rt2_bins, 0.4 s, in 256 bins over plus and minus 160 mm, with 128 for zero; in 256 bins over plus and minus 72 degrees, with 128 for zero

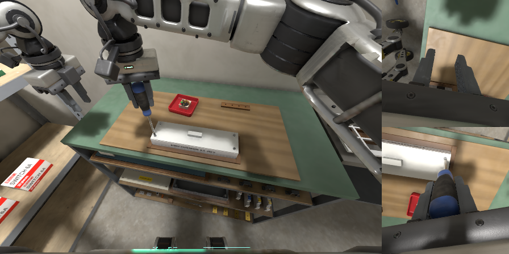R 403 125 209, 0 0 -100, -20 98 0, 29. L 444 335 170, 0 0 -100, 98 -20 0, 32. Base. Head 0 50. Camera 117 0 450, 64 0 -77, 0 -100 0

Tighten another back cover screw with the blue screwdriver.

0 128 127 128 128 128 212 255 128 128 128 128 128 128 181 128 128 128 128 128
